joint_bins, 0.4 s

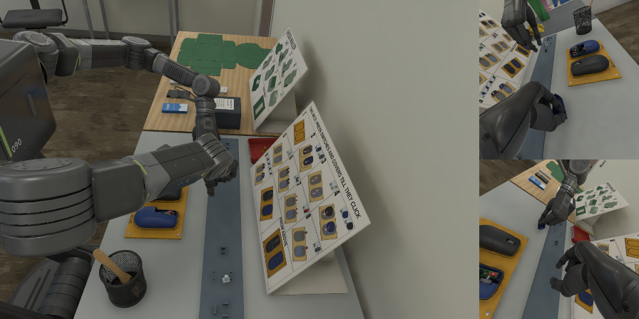R joints 111 23 -121 87 132 -34 -38, 512 -5 903, 0 1 -100, 21 98 1, 11, tips 15 28 124, 15 65 125, 6 44 75, -10 40 66, -21 39 60. L joints 68 55 -73 94 108 -64 -36, 446 198 833, -25 -8 -96, -35 93 2, 0, tips 15 -40 124, 17 -54 125, 7 -43 69, -10 -41 61, -21 -40 55. Torso joints 250. Base. Camera 525 -576 1493, 6 76 -65, 100 -2 7

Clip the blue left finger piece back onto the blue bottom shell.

128 128 128 128 128 128 128 30 128 128 128 128 128 128 128 128 128 128 128 128 128 128 128 124 146 128 162 104 149 129 0 128 128 128 128 128 128 128 128 128 128 128 128 128 128 128 128 128 128 128
